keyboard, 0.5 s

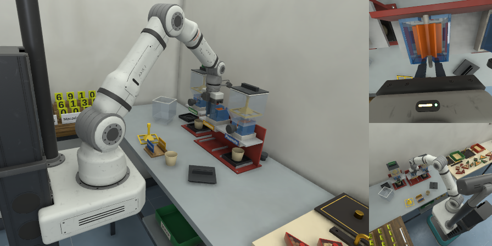R 152 408 1121, 0 100 0, 52 0 -86, 21. Base. Camera 585, 3 38 93, 100 -7 0

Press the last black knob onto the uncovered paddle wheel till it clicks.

> z5
